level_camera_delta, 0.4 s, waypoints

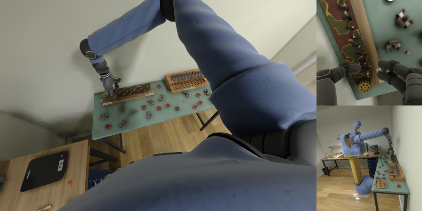R -335 643 527, -1 100 1, -9 1 -100, 40, tips 0 -32 159, 15 30 160, -15 30 160. Base. Head -16 57. Camera 1532, 0 84 54, 100 0 0

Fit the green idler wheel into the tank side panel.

R649506473499487499501t500500500i500500500m500500500 B500500500
